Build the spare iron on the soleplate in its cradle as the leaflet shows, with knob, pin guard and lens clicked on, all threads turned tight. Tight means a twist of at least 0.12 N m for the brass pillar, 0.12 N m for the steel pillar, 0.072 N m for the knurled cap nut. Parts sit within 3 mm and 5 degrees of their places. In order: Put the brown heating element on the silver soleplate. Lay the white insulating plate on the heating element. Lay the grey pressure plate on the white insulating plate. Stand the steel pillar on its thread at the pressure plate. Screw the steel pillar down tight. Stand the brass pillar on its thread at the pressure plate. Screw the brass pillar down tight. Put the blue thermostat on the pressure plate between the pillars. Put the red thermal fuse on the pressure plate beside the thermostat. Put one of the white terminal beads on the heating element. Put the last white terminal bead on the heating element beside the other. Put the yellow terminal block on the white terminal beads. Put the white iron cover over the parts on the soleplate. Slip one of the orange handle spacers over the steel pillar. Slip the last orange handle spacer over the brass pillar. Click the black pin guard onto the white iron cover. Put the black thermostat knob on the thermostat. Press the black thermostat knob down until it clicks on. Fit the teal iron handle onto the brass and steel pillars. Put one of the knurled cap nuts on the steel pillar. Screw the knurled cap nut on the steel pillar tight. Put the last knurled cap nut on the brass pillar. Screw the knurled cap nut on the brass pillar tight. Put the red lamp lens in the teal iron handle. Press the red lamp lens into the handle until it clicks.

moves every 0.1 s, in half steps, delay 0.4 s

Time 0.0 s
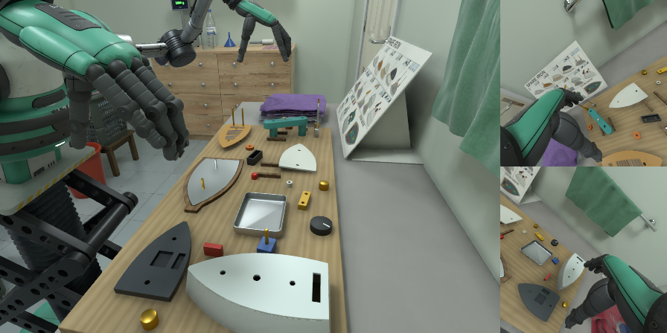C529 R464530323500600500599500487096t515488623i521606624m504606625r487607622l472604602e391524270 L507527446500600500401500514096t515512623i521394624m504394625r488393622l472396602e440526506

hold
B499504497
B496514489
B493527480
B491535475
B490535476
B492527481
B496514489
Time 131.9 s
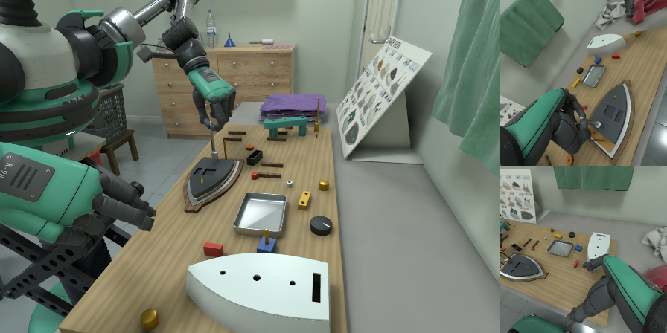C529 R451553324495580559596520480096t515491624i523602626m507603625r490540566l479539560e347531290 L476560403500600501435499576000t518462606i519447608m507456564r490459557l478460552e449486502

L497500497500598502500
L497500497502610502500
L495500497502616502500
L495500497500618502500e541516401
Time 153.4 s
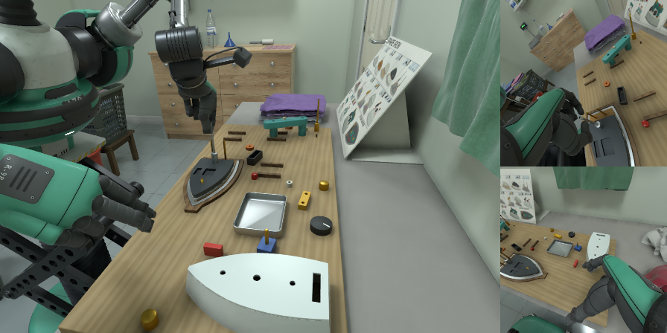C529 R451553324495580559596520481096t515491624i524602626m507603625r490540566l479539560e347531290 L474560403500600501498501400006t518468606i518438608m507456574r490460566l479461560e455480452

Li501505500
Lt500502500i501505500
L500500502500504500500t500504500i501505500
L500500502500526500500i500505500e493488506
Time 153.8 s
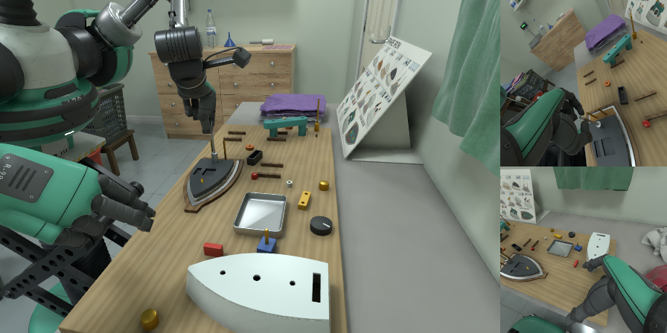C529 R451553324495580559596520481096t515491624i523602626m507603625r490540566l479539560e347531290 L474560403500600501498501400003t518466606i518440608m507456574r490460566l479461560e455480452

L500500502498554500500t501494497i501505497m500500499r500500499l500499499
L502498502498584500500t501485493i502511492m500500497r500500497l500500497
L502500502498606500500t502480489i503515488
L504498501500614498500t502484490i503515488m500500497r500500497l501500497e502494573
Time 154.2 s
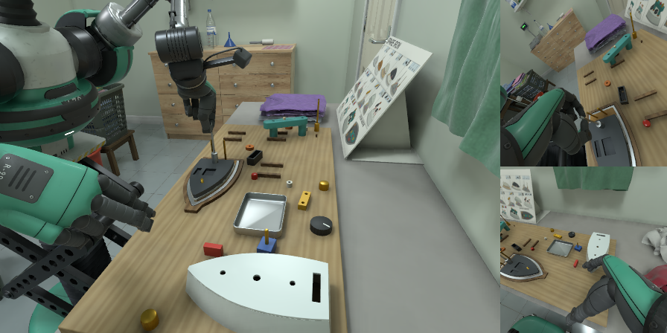C529 R451553324495580559596520481096t515491624i523602626m507603625r490540566l479539560e347531290 L474560403499600501497501400000t518465606i519446608m507456574r490460566l479461560e455480452

L504498499500614498500t502483490i503517488m500500497r500500497l501499497
L503498497498616500500m500500497
L503498497498616500500m500500497r500500497l500500498e491508607
L501498496500616500500i504517487m500500497r500500497l500500498
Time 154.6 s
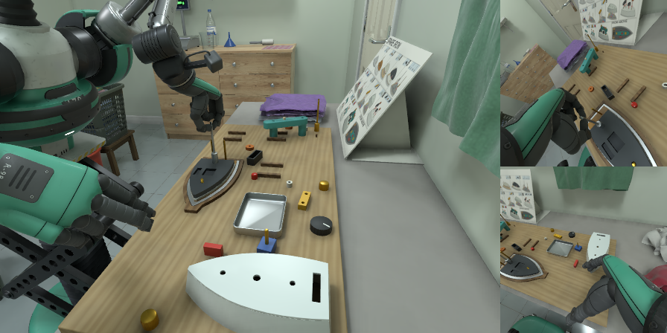C529 R451553324495580560596520481096t515491624i523602626m507603625r490540566l479539560e347531290 L474561404499600500443500418000t518462605i520447607m507456572r490460563l479461558e453476459

L501498494500614500500e485534608
L501498494498608500500m500500497r500499498l500499498
L499498494498600500500e484540577
L499498494500592500500m500500497r499499499
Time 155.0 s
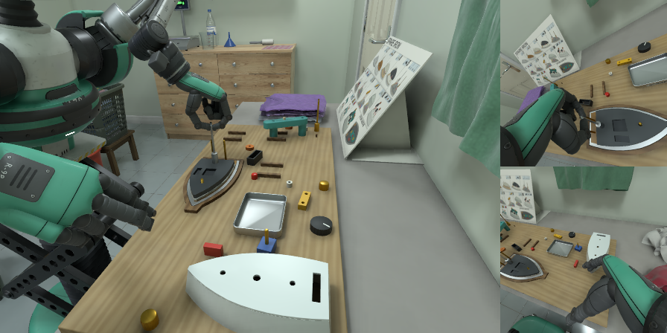C529 R451553324495580559596520481096t515491624i524602626m507603625r490540566l479539560e348531290 L475560404499600500401499490000t518462606i519447608m507456568r491460560l479460555e453478480

L499498494500584500500
L499500494498578502500m500499498r499499499l500499499e510552524
L497500495498578502500e521578520
Re500504500 L497500495500584502500e532598505
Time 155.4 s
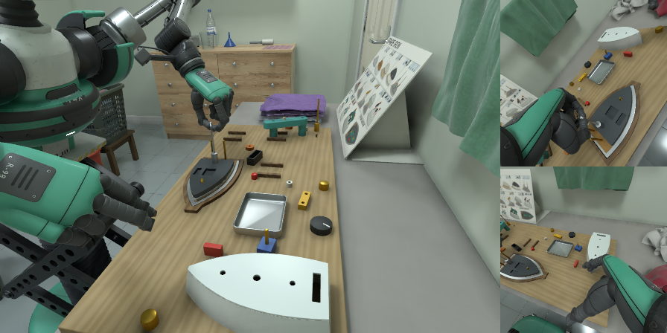C529 R451553324495580559596520480096t515491624i524602626m507603625r490540566l479539560e347531290 L476560403500600501424499565000t517462606i519447608m507456565r491460558l479460552e450486500

L497500497500588502500t503483489r500498499
L495500497501598504500
L493500497501608504500
L493500497500616502500
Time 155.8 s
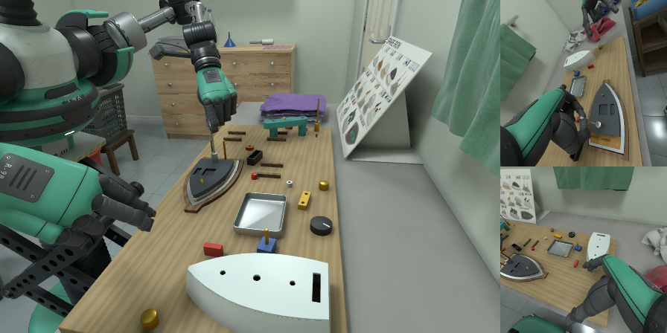C529 R451553324495580559596520480096t515491624i524602626m507603625r490540566l479539560e347531290 L476560402501600500474500597000t517462606i519447608m507455563r490459557l478459552e451497507

L493500497500618500500e540520405
L492500500500618500500
L492500502500616502500e524504398
L493502504500616500500e517496402
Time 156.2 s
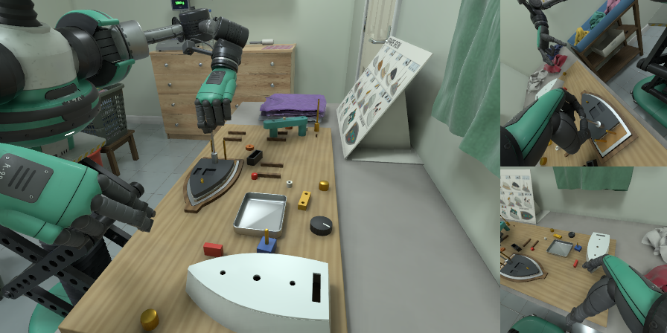C529 R451553324495580559596520480096t515491624i524602626m507603625r490540566l479539560e347531290 L476560402500600501544499590000t518462606i519447608m507455563r490457556l478458551e459511500

L493502504502618500500e508482406
L495500505502618498500e497448415
L495500505500616498500e486420427
L497500507500616498500e482430447
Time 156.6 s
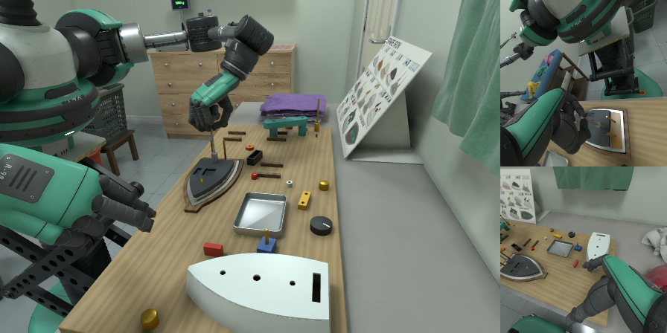C529 R451553324495580559596520480096t515491624i523602626m507603625r490540566l479539560e347531290 L475560401500600500597501524000t518462606i519447608m507455562r490457556l478458551e466514479

L499500506502610500500
L501500506502572500500e494484481
L501500504500528498500
L501500504500506498500
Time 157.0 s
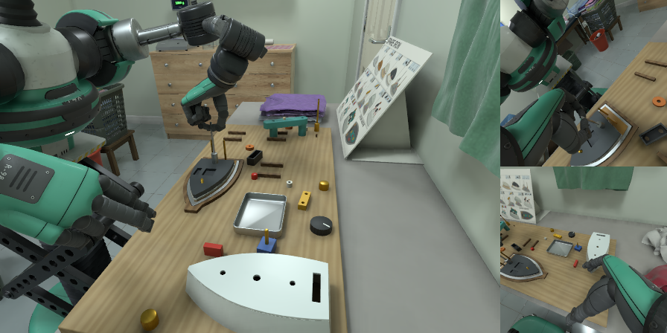C529 R451553324495580559596520481096t515491624i524602626m507603625r490540566l479539560e348531290 L474560402499600499581500441000t519462606i519448608m507455562r490457556l478458551e466505462

hold
L502500502t499486492i503514490
Lt499495497i501506496
L502498502498496498500t500501500i500499500
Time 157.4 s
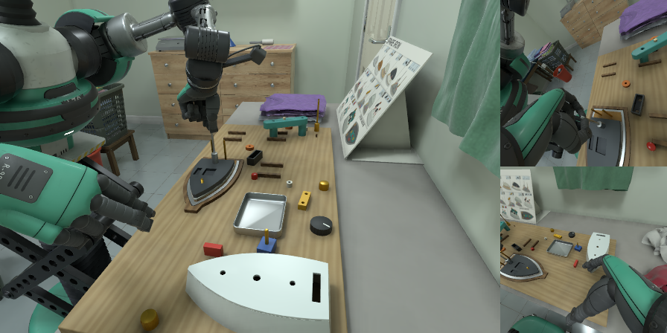C529 R451553324495580560596520481096t515491624i523602626m507603625r490540566l479539560e347531290 L474560403499600501539501408000t520462606i519448608m507455562r490457556l478458551e464499457

L502498502498480498500t500502500
L502500500500460500500t500502500i500498500
L500502500500438500500t500502500i500498500e505510511
L500502498500422500500t500505500i499494500m500500501r500500501l500500501
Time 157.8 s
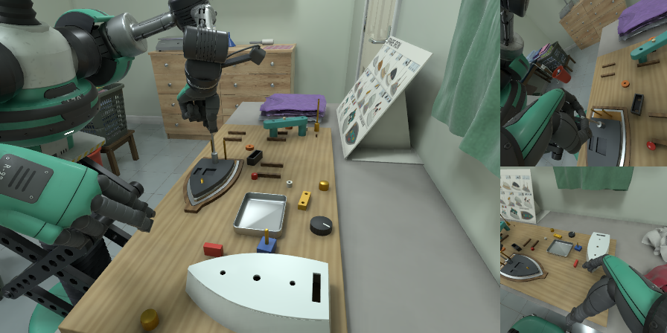C529 R451553324495580560596520481096t515491624i524602626m507603625r490540566l479539560e347531290 L474560403499600501538501408000t520462606i519448608m507455562r490457556l478458551e464499457

L502500498500414500500t499507501i499493500m500501505r500503503e503502532
L502498500500412500500t498505500m500502507r500502506l501502505
L504498499500412500500t498500500m500502508r500501504l500501503
L502498498498416500500t499497500m499500506r500500503l501503504e500500555
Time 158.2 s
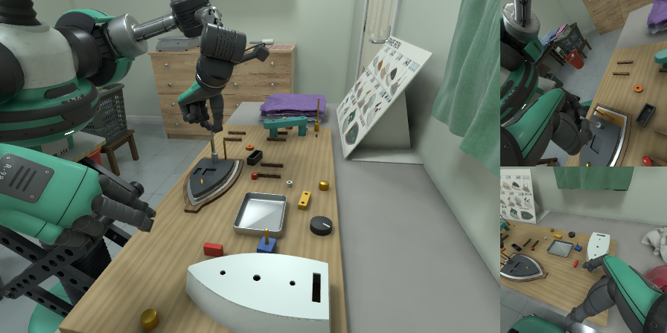C529 R451553324495580559596520481096t515491624i523602626m507603625r490540566l479539560e347531290 L474561403500600501568501426000t520465606i519445608m507455562r490457556l478458551e465501458

L500498500498446500500m499500505r500500502l501502503
L500498500498480500500m500500502
Lm500500502r500500502
Lr500500502l500500501
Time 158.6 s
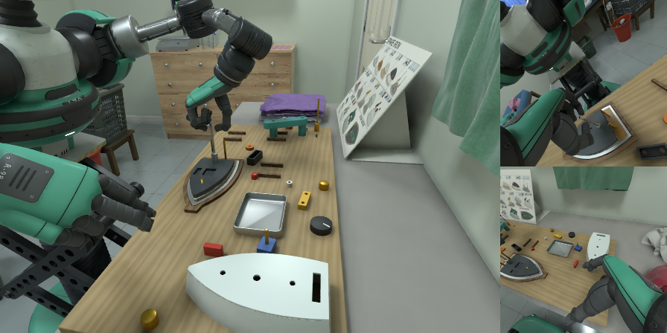C529 R451553324495580559596520480096t515491624i524602626m507603625r490540566l479539560e348532290 L474561402500600501598501483007t518470606i518439608m507457570r490459561l478460555e466502466

Lt499499500i500503500r500500503l500499502
L500498500t500496500i501506500
L500498500502500498500
Lt500496500i501506500
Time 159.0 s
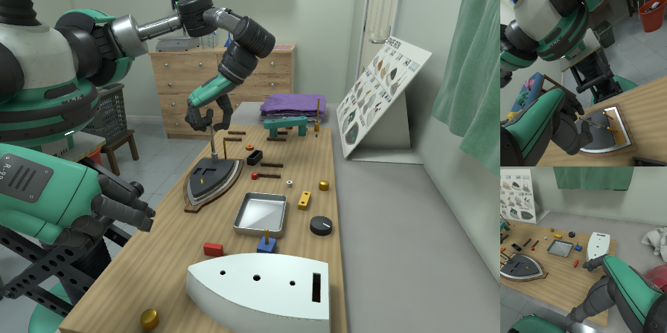C529 R451553324495580559596520481096t515491624i523602626m507603625r490540566l479539560e347531290 L474561402499600500600501499005t518468607i518438608m506457574r490459563l479462558e465502472

Li501506499
Lt500502499i500502499
L500498500500504500500t501496496i501505496m500500498r500500498l500500498
L498498500500524500500t501490493i502510492m500500497r500500497
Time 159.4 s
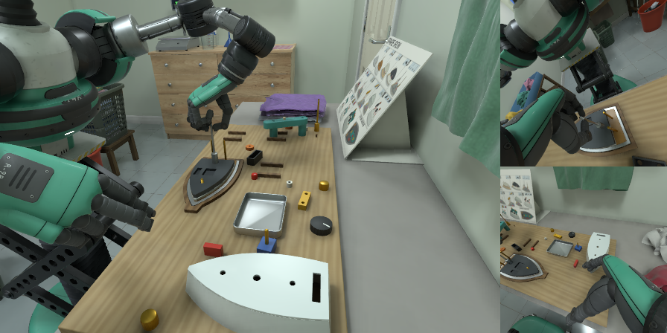C529 R451553324495580559596520481096t515491624i523602626m507603625r490540566l479539560e347531290 L475560402500600500600500499000t518465607i519443608m506457574r490459566l479461560e465502471

L498500502500550500500t502485491i503514490m500500497l501500497e501500467
L498500502500578500500m500500497r500500497l501499497
L499498504500596498500t501485492i503515491m500500497r500500497e496492448
L498498502500570500500t501484491i504516489m500500497l500500498
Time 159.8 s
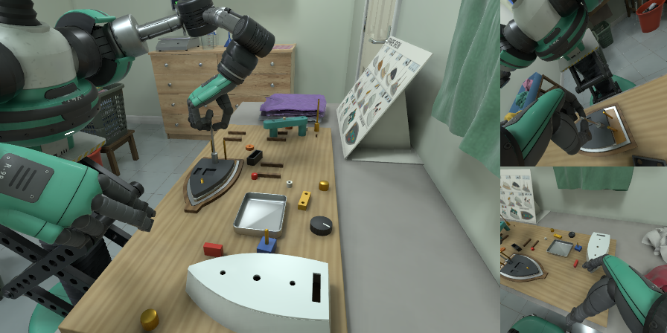C529 R451553324495580559596520481096t515491624i523602626m507603625r490540566l479539560e347531290 L475560402500600501600500496000t518464605i519447607m506457573r490459565l479461559e465501471

L500500502m500500497r500500497l500500498
L500500502500504500500t501483489i504518487m500500497l500500498
Lm500500497r500499497l500499498
Lt501483490i504518488r500500498
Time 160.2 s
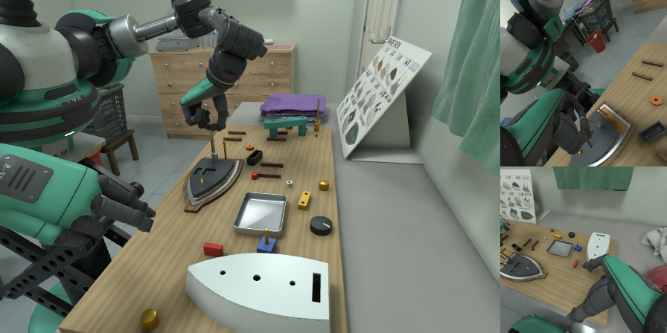C529 R451553324495580560596520481096t515491624i524602626m507603625r490540566l479539560e348531290 L474560402501600500581500442000t519462605i519447608m506457569r490459561l479460555e465501462

Lt501486495i502511496r500500498l500500499
Lt501502510i498495512m500500502r500500501
Lt498524520i495466519r500500503l501500501
Lt495541517i496451514m500500507r500501504l501501504
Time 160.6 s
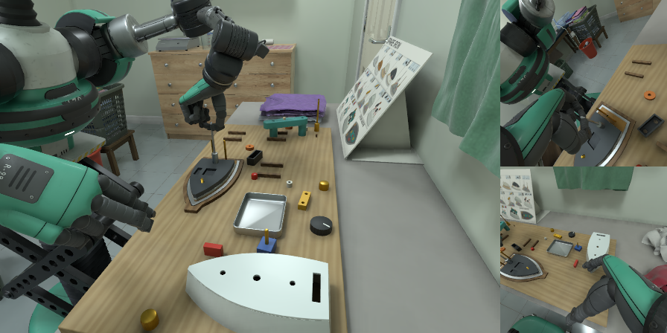C529 R451553324495580559596520481096t515491624i523602626m507603625r490540566l479539560e347531290 L474560402500600500578500437000t519462606i519447608m506457566r490459558l479460553e465501460

Lt496542508i497460504r500501507l500501503
Lt498527499i501480497m500500506l500501506
Lt500515497i501491497r500499503l500500504
L500500500r500499502
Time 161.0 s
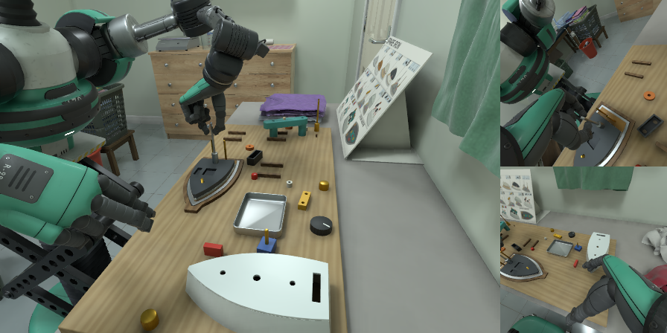C529 R451553324495580559596520481096t515491624i523602626m507603625r490540566l479539560e347531290 L474560402500600500578500438016t519473621i515429626m506457567r490459560l479460553e465501460

hold
L500500500
hold
L500500500500494500500t500496501i500503500
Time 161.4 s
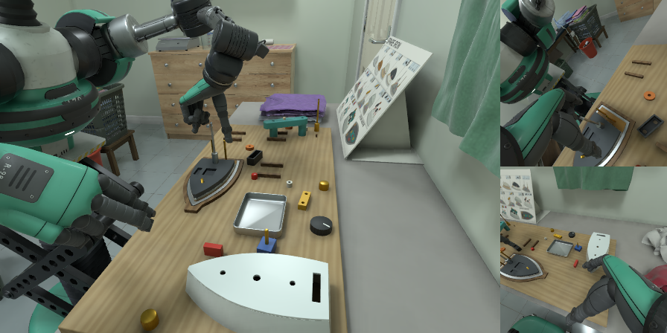C529 R451553324495580559596520481096t515491624i523602626m507603625r490540566l479539560e347531290 L474560402500600500578500438066t515510624i515401626m506457574r490460565l479461559e465501460

L500500500500476502500t500491501i500509500
L502498500500454502500t500488501i500510500
L502498500500432502500t500487500e502502536
L502500502501420504500t500488500i500507499
L504500501503416505500t500487500i500511500e498502556
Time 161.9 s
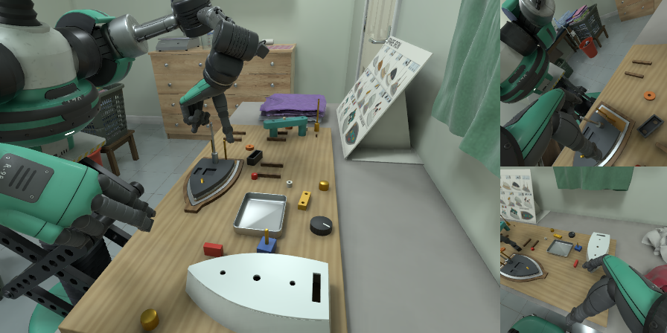C529 R451553324495580559596520481096t515491624i523602626m507603625r490540566l479539560e347531290 L474561402500600500579500439068t515511623i515400625m506457574r490459566l479461559e465501460

L504498501503416505500t500487500i500512500
L502498502503416503500t500488500i500512500
L502500502503428503500t500490500i500512500e492510565
L502498502500460502500t500491500i500511500
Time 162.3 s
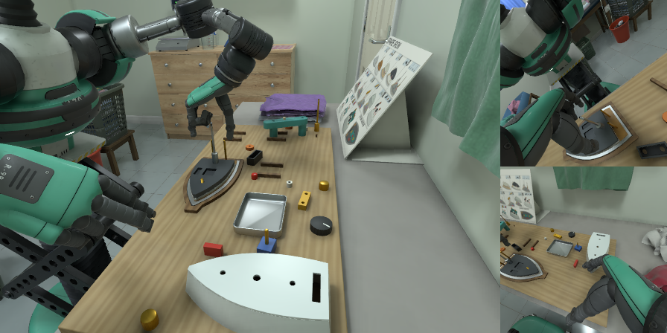C529 R451553324495580560596520481096t515491624i524602626m507603625r490540566l479539560e348531290 L475561402498600501598502480047t515496624i515411625m506457574r490459566l479461559e466502467

L500506500t500492500i500505500
L500520498t500499499i500504499
L500536500t501485496i502518495m500500498r500500498l500500499
L500546502t500498500i500501500m499500500r499500500l500500501
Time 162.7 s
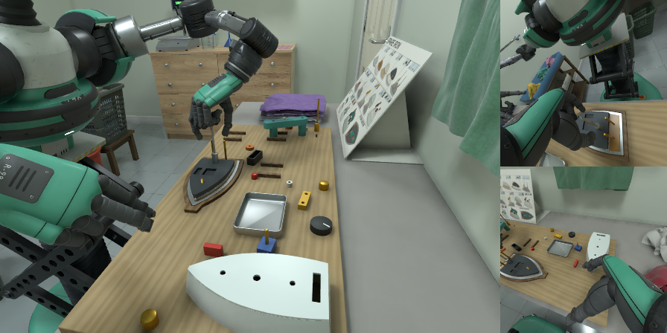C529 R451553324495580559596520481096t515491624i523602626m507603625r490540566l479539560e347531290 L475561402495600502592504539026t515482624i515426626m506457574r490459566l479461559e464503480

L500546502t500492499i501507499m500500499r500500499l500500499
L498538500t499505502i499491502m500500501r500500501l500500501
L498526498
L498512500
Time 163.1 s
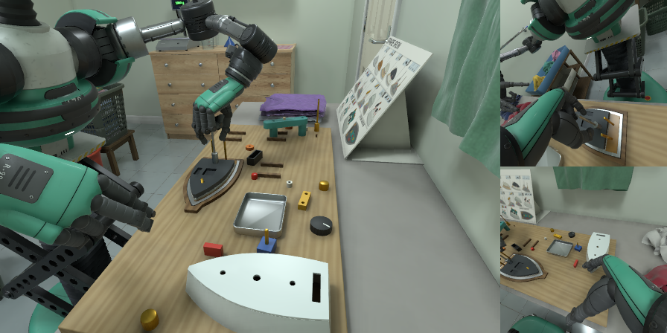C529 R451553324495580560596520481096t515491624i523602626m507603625r490540566l479539560e347531290 L475565402494600501590505544013t516475623i515436624m507457574r490459566l479461559e465506482

hold
L500500500
L500500500
Lt500494500i500503500
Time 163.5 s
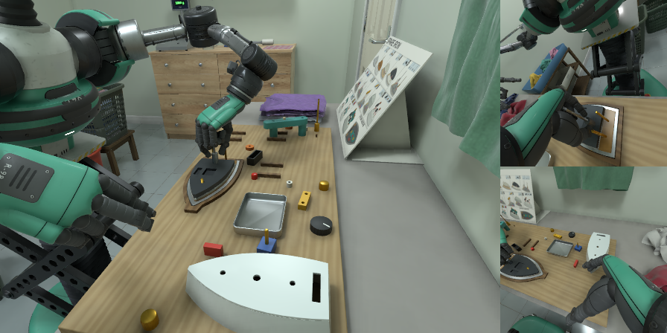C529 R451553324495580559596520481096t515491624i523602626m507603625r490540566l479539560e347531290 L475573402494600501590505544009t515471624i516437624m506457574r490459566l478461559e465510482

L500498502502500498500
Li500504500
Lt500495500i500504500
L500500500500502500500t500496500
L500500500500510500500t500501500i500504500e502496489
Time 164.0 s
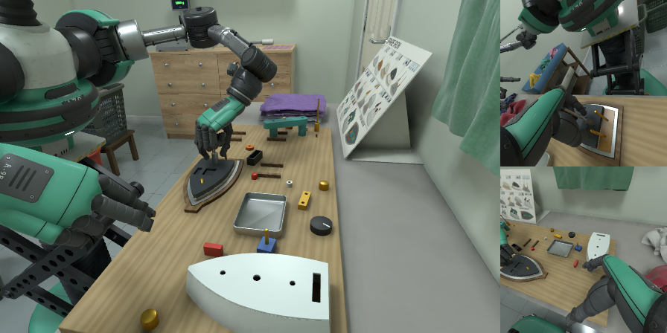C529 R451553324495580559596520481096t515491624i523602626m507603625r490540566l479539560e347531290 L475574402494600501590505544013t515473624i515434625m506457574r490459566l478461560e465510482

L500500500500518500500t500501500i500504501e504498481
L500500498500526500500i500502500
L500500500500530500500t501487496i502510496m500500499r500500499l501500499
L500500500500532500500t503476492i504520491m500500497r500500497l501500497
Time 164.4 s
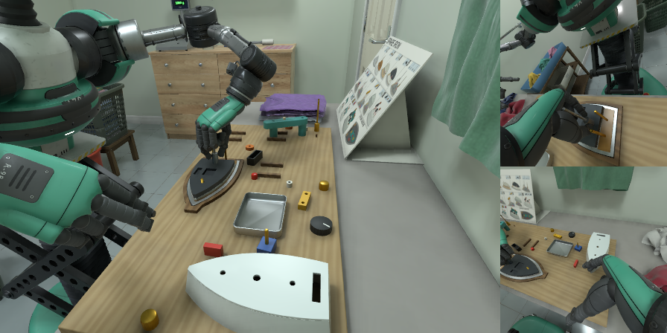C529 R451553324495580559596520481096t515491624i524602626m507603625r490540566l479539560e347531290 L475573403495600502590503543004t515467625i515438625m506457574r490459566l478461560e465510482

L500500500500534500500t502481493i503516493e503500469
L498498500500534500500t501483494m500500497r500500497
L498498502502532500500t501483494i502517493m500500497r500500497l501500497
L498498502502532500500t501481493i503519492m500500497
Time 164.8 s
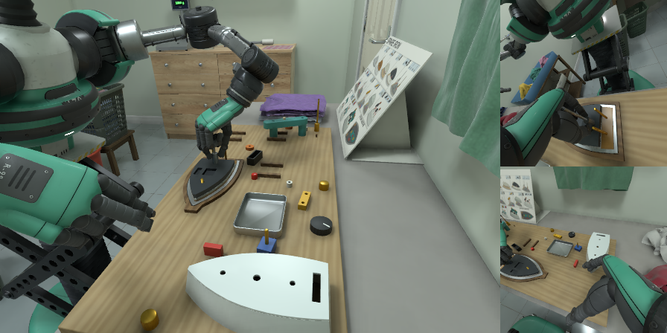C529 R451553324495580559596520480096t515491624i523602626m507603625r490540566l479539560e347531290 L475573402496600502596504527003t515467624i516440626m506457574r490459566l479461560e466510477

L498498502500534500500t501477491i504523490m500500497r500500497e501496469
L498498502500534500500t502473488i505526487m500500497r500500497l500500498
L498498502502532500500t502470486i505530485m500500497l500500498
L498500502502532500500t503467484i504533482m500500497r500499497l500500498
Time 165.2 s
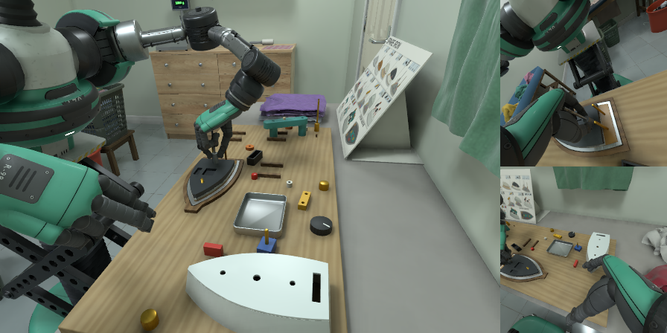C529 R451553324495580559596520480096t515491624i523602626m507603625r490540566l479539560e347531290 L476574402496600503600504502001t516465624i516440625m507457570r490460563l479461557e467511470

L498498502500534500500t504465481i506534480m500500497l500499498
L499498504500534500500t504465482m500499498r499499498e498492480
L499498504500532500500i507534481m500499498r499499499
L499498504502532500500
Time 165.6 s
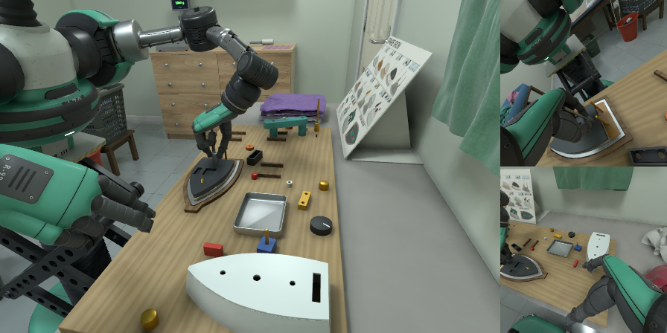C529 R451553324495580560596520480096t515491624i524602626m507603625r490540566l479539560e347531290 L475574402497600505597504478000t516464624i517441625m507456566r491460559l479461554e467511464

L501500504502534500500t502465482m500499499r500499499l500499499
L501498504500534500500
L501498504500532500500e497492486
L501500504500534500500
